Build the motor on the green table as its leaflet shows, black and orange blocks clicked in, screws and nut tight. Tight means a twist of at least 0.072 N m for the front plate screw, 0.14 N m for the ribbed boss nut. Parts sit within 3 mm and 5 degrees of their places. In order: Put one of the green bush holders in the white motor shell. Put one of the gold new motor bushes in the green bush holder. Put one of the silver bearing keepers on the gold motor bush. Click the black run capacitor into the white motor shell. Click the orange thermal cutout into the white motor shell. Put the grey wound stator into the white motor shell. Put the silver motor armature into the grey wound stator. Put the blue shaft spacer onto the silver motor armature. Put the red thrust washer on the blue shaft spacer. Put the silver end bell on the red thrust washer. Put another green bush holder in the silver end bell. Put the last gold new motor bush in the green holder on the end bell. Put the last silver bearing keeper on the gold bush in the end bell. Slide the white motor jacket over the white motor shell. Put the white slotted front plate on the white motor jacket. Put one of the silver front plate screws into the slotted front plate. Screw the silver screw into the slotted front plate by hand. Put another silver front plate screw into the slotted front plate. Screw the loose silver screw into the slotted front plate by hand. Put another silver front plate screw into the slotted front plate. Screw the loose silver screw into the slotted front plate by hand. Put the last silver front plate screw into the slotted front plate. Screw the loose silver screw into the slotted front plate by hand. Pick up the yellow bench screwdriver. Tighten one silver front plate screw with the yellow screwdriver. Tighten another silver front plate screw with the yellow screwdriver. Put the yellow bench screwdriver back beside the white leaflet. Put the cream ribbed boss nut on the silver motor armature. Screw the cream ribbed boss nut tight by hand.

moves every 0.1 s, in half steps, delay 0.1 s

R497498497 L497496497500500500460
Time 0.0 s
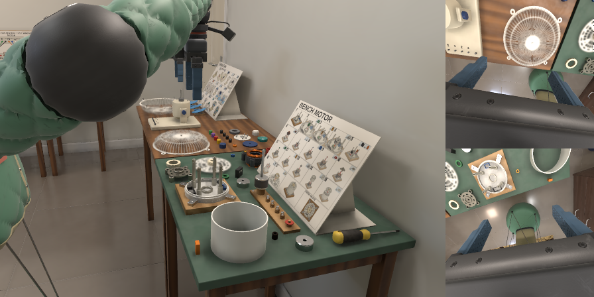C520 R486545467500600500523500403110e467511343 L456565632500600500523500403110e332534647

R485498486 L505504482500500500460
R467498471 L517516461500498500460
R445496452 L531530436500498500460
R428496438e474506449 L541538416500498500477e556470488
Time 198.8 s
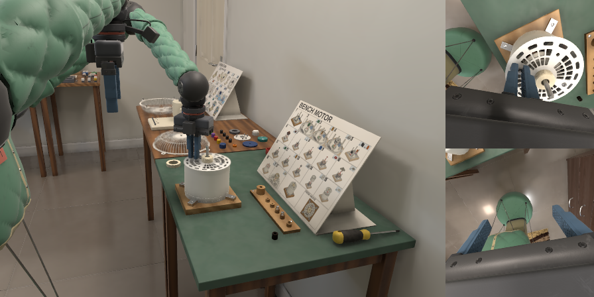C520 R447545434500600500523500403110e447515312 L483602504500600500586500449008e414506602

L496498501500614500500
L496498501500616500500e513544515
L496498501500618500500
L496498501500618500500e513542512
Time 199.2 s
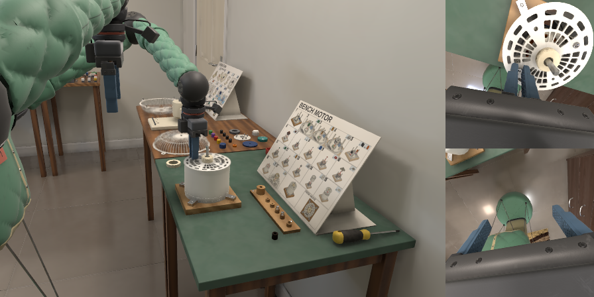C520 R447545434500600500523500403110e447515312 L483602504500600500521500402008e416514606

L496498501498618501500
L496498501500618500500e514540509
L497498503500616500500
L497498503501618502500e512534505
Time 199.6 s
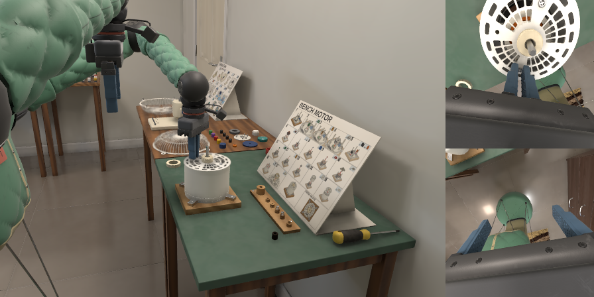C520 R447545434500600500523500403110e447515312 L483602504501600500442500419008e417521609

L497498503501618502500
L497498503500616500500e511534504
L497498503500616500500
L497498503500614500500e511532504
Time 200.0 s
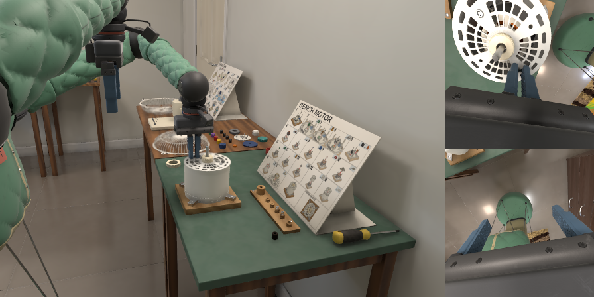C520 R447545434500600500523500403110e447515312 L483602504500600500401500489008e418527610

L497498503500616500500
L497498503500616500500e510530502
L497498503500618500500
L497498503502618499500e508528503
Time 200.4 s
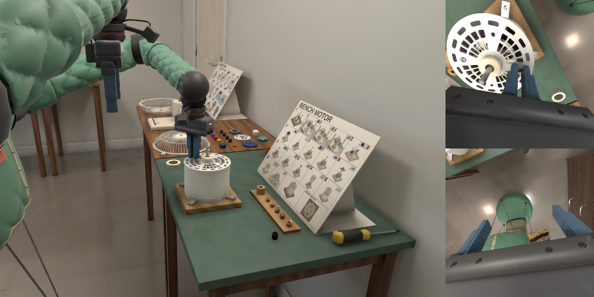C520 R447545434500600500523500403110e447515312 L483602504500600500425500566008e419533612

L497498503500614500500
L497498503500616500500e508524501
L497498503500616500500
L497498503499616498500e507522499
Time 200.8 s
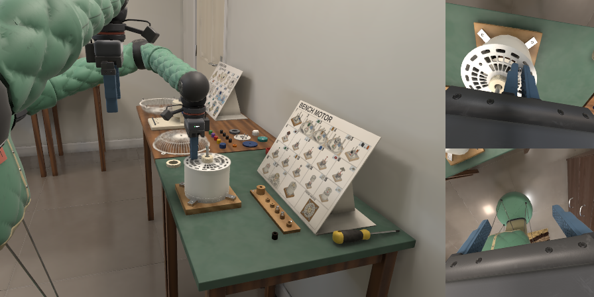C520 R447545434500600500523500403110e447515312 L483602504500600500499500600008e420537613

L497498503500616500500
L497498503500616500500e508528501
L497498503500592500500
L497498503500546500500
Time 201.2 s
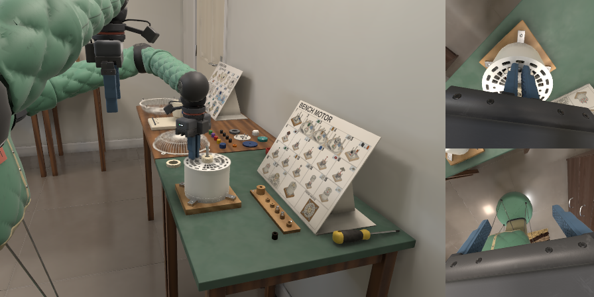C520 R447545434500600500523500403110e447515312 L483602504500600500572500569008e420541613

hold
hold
L497498503500500500510
L497498503500500500506
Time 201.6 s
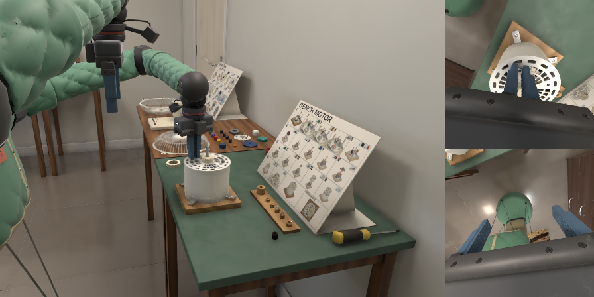C520 R447545434500600500523500403110e447515312 L483602504500600500580500560008e420542613

hold
hold
L497498500500490500500
L497498500500452500500e505494493
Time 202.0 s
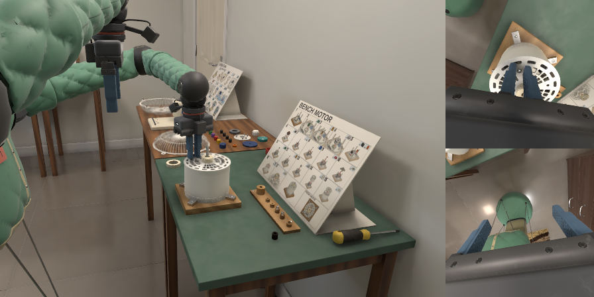C520 R447545434500600500523500403110e447515312 L483602504500600500580500560014e420542613

L498498501500412500500
L498498501500388500500e502484493
L498498501500384500500
L496498501500382500500e502482493
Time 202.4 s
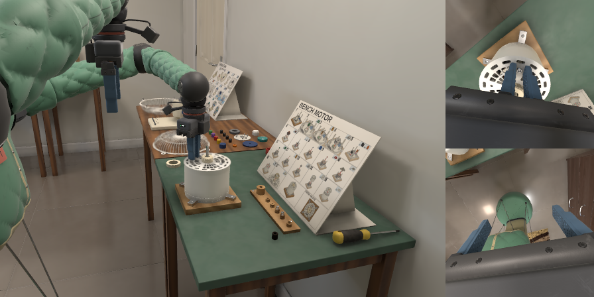C520 R447545434500600500523500403110e447515312 L483602504500600500529500596014e420538613

L496498501500384500500
L497498500500384500500e502480493
L498498501500386500500
L497498500500384500500e502480490
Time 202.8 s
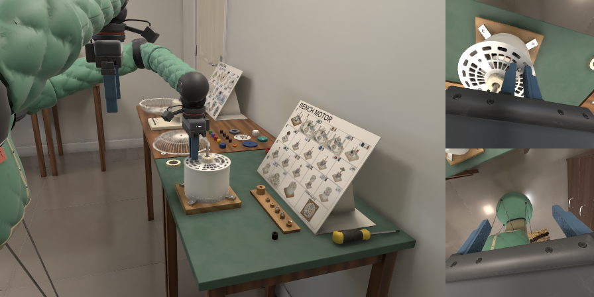C520 R447545434500600500523500403110e447515312 L483602504500600500449500586014e419533612

L497498500500384500500
L497498500500382500500e502480490
L497498503500384500500
L498498501500384500500e501478492
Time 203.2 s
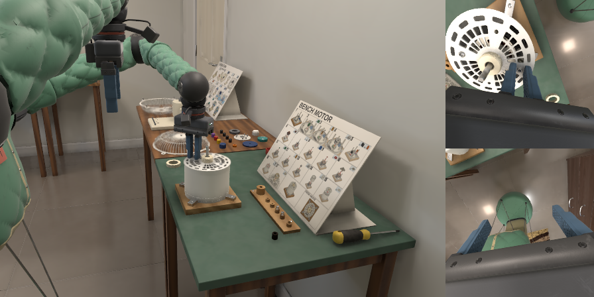C520 R447545434500600500523500403110e447515312 L483602504500600500402500520014e418528611

L498498501500384500500
L498498501500384500500e501476489
L498498501500384500500
L498498501499384498500e499474487
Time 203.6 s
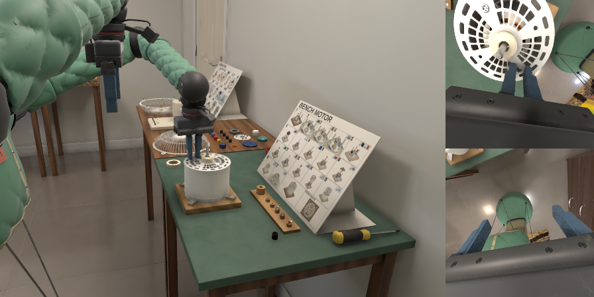C520 R447545434500600500523500403110e447515312 L483602504500600500420500441014e417522609

L497498503499386498500
L496496501500384500500e501474486
L496496501500384500500
L498498501500384500500e501468480
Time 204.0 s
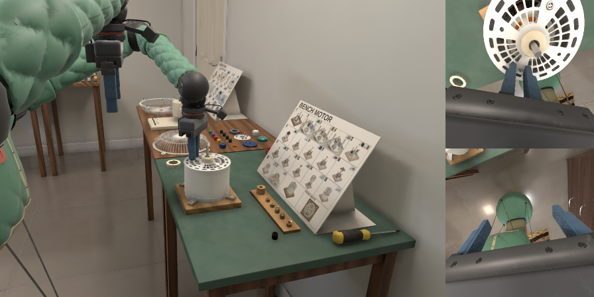C520 R447545434500600500523500403110e447515312 L483602504500600500488500401014e416516606

L498498501500380500500
L498496501500384500500e501470480
L498496501499382498500
L498496501499384498500e499466477
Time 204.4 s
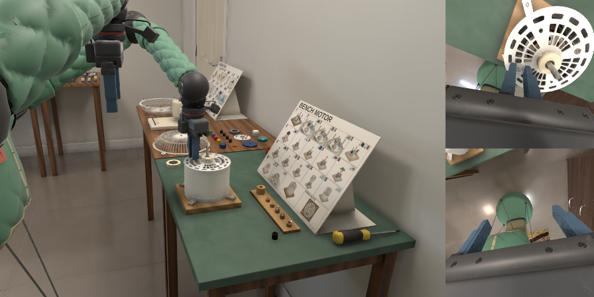C520 R447545434500600500523500403110e447515312 L483602504500600500567500425014e415508603

L497498503500384500500
L496496501500384500500e501462470
L497496500500392500500
L498496501500428500500
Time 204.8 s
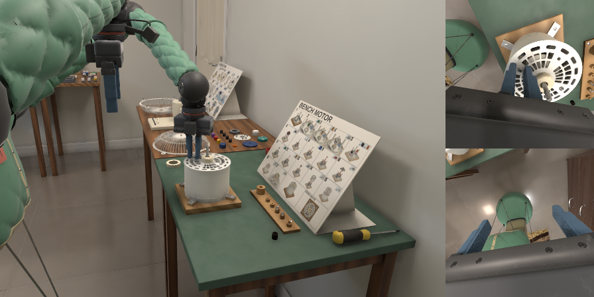C520 R447545434500600500523500403110e447515312 L483602504500600500600500499014e413499598

hold
hold
L497498503499500498486
hold
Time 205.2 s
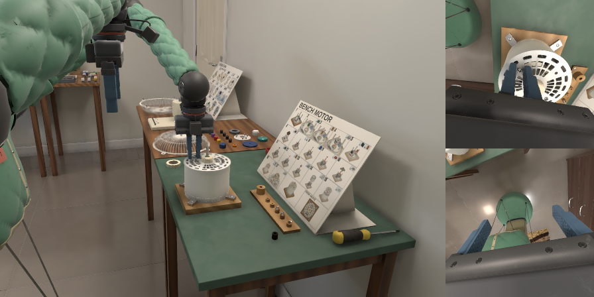C520 R447545434500600500523500403110e447515312 L483602504500600500598500520014e413498598

L497496500
hold
L497496500500508500500e511504491
L497496500500548500500e513520502
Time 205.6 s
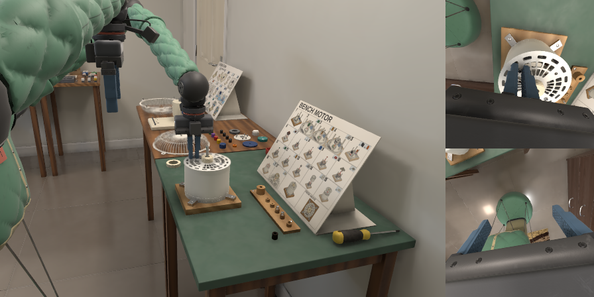C520 R447545434500600500523500403110e447515312 L483602504500600500598500520008e412498597

L497496500500590500500
L497496500500612500500e518554524
L497496500500618500500
L496496498500616500500e517550520
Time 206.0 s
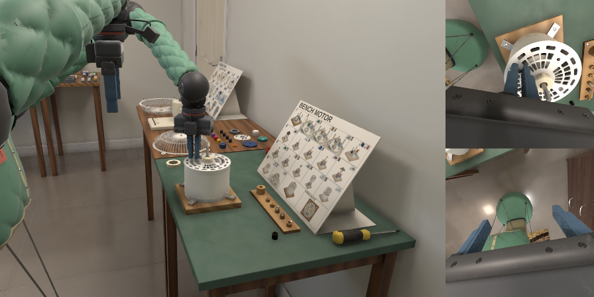C520 R447545434500600500523500403110e447515312 L483602504500600500591500460008e414506602

L496496498498618501500e516548518
L494496500498616501500
L494496500498616501500e513546515
L496496501500616500500
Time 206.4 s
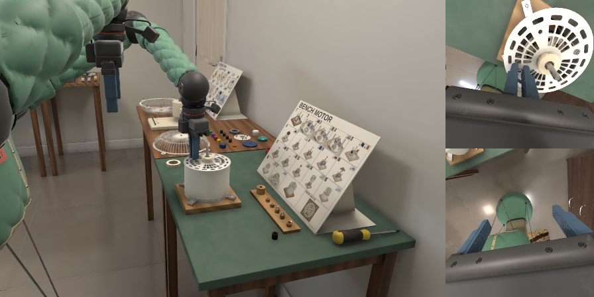C520 R447545434500600500523500403110e447515312 L483602504501600500532500405008e416514606

L496496501500620500500e514542509
L496496501500618500500
L496496501501616502500e514536507
L494496502501616502500
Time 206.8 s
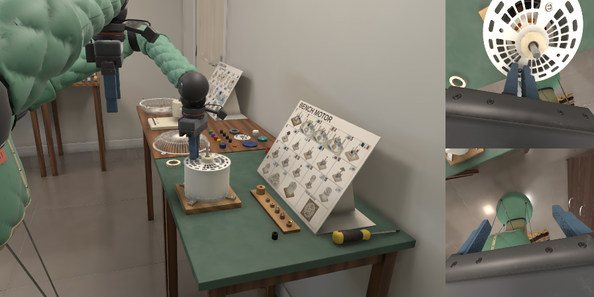C520 R447545434500600500523500403110e447515312 L483602503501600500450500413008e417521608

L494496502500616500500e512536505
L495496504500616500500
L495496504500616500500e511534504
L497496503501616502500
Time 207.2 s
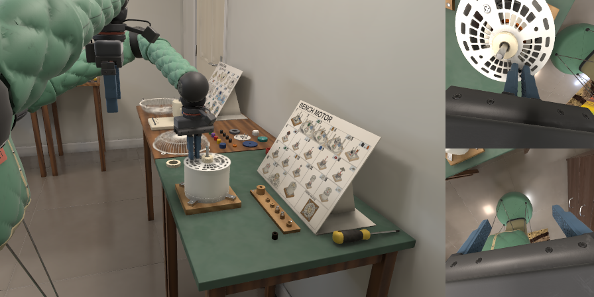C520 R447545434500600500523500403110e447515312 L483602503501600500402500478008e418527611

L497496503501618502500e513528499
L497496503500620500500
L497496503499616498500e508530503
L498496504502618499500
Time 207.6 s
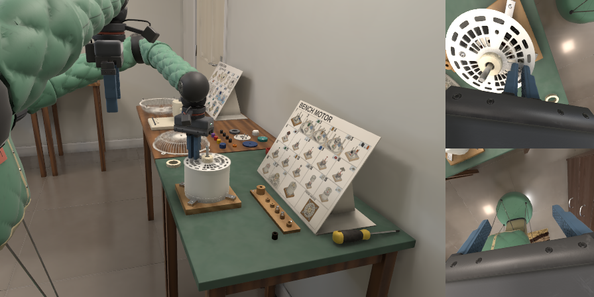C520 R447545434500600500523500403110e447515312 L483602503500600499418500558008e419533612

L498496504502616499500e510526499
L497496503500618500500
L498496501500616500500e508526501
L498496501500614500500
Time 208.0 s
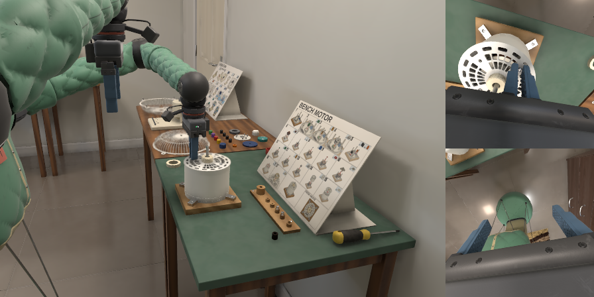C520 R447545434500600500523500403110e447515312 L483602504500600500488500599008e420537612

L498496501499614498500e509524498
L498496501499616498500
L498496501499610498500e506522500
L498496501500572500500
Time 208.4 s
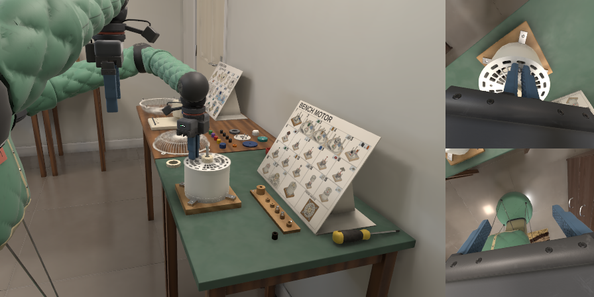C520 R447545434500600500523500403110e447515312 L483602504500600500565500576008e420541613

hold
hold
hold
L498496501499500498510
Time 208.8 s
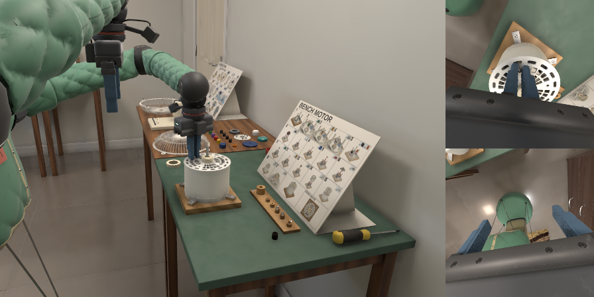C520 R447545434500600500523500403110e447515312 L483602504500600500579500561008e420542613

L498496501499500498506
L497496500500500500500
hold
L498498501500476500500
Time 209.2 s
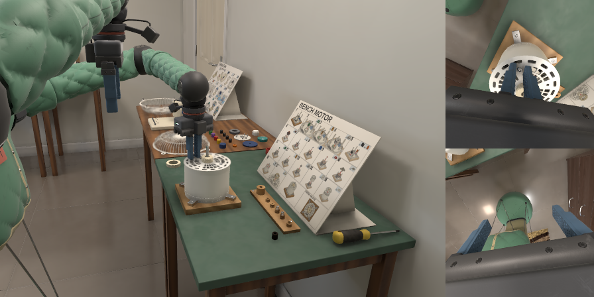C520 R447545434500600500523500403110e447515312 L483602504500600500579500561014e420542613

L497498503500432500500e503492495
L497498503500398500500
L496496501500384500500e502482493
L497498500500384500500
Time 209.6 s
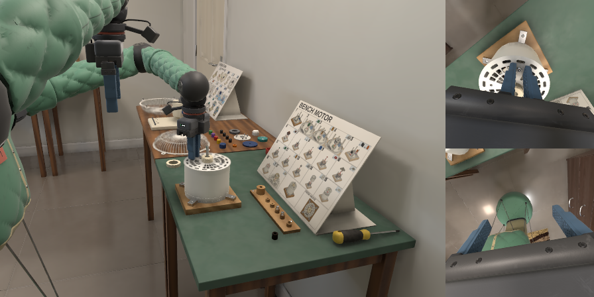C520 R447545434500600500523500403110e447515312 L483602504500600500529500596014e420539613

L498496501500382500500e502484493
L498498501500384500500
L498498501500384500500e500482494
L497498500500384500500
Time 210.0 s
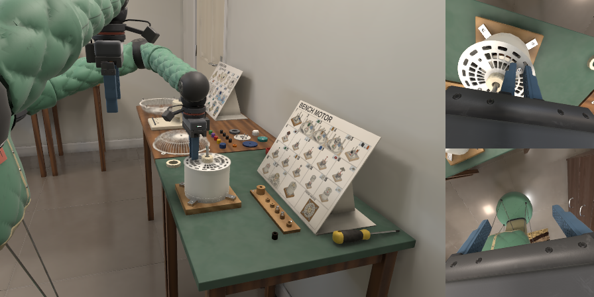C520 R447545434500600500523500403110e447515312 L483602504500600500448500586014e419534612

L496496501500384500500e501480492
L496498501500384500500
L498496501500386500500e502480490
L498498501500386500500
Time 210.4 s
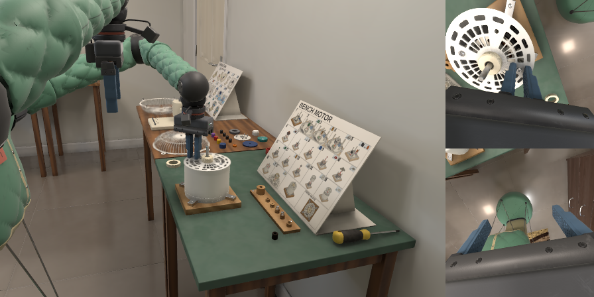C520 R447545434500600500523500403110e447515312 L483602504500600500402500519014e418529611

L498496501500384500500e502478490
L497498503500382500500
L497496503500384500500e501476489
L497498503500384500500
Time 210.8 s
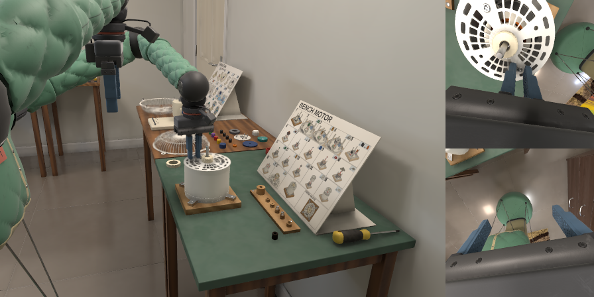C520 R447545434500600500523500403110e447515312 L483602504500600500419500441014e417524609

L498496501500382500500e501474486
L497498500500384500500
L497496500500384500500e501470483
L498498501500384500500
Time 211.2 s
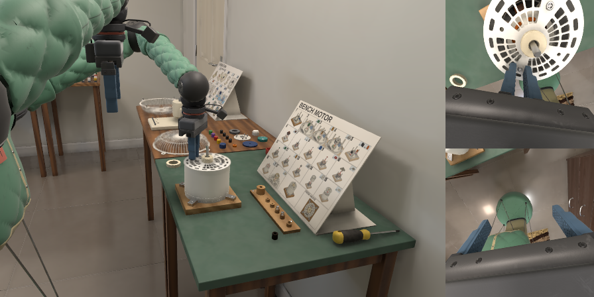C520 R447545434500600500523500403110e447515312 L483602504500600500489500401014e416517607

L498496501500384500500e500468482
L497498503500384500500
L497496503499382498500e499468480
L498496501499382498500
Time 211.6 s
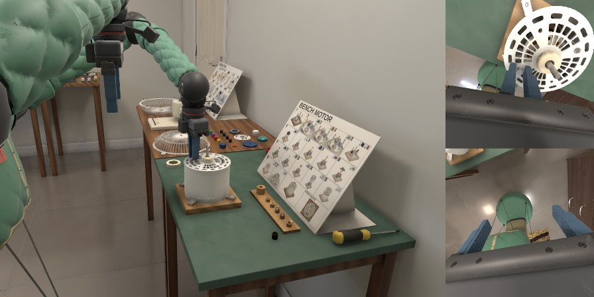C520 R447545434500600500523500403110e447515312 L483602504500600500567500426014e415510604

L497496500500384500500e500466476
L497498500500386500500
L498498501500384500500e501460470
L498496501500410500500
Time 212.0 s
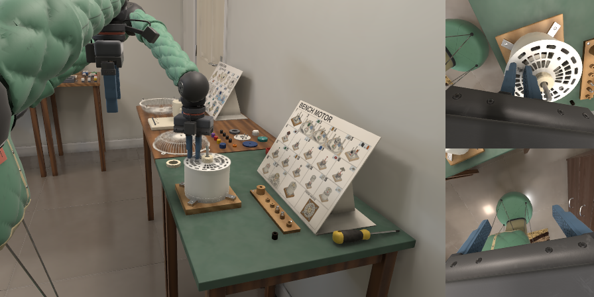C520 R447545434500600500523500403110e447515312 L483602504500600500600500499014e413501599

L497496503500452500500
hold
hold
L498496501500500500486
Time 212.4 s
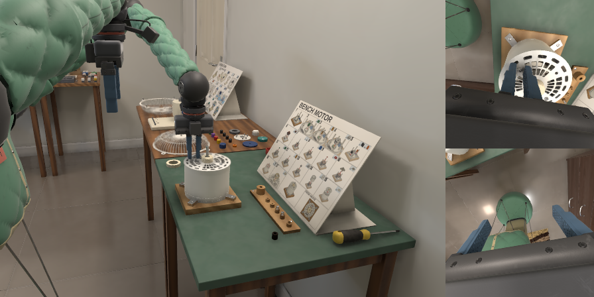C520 R447545434500600500523500403110e447515312 L483602504500600500598500520014e413499598

hold
hold
hold
hold
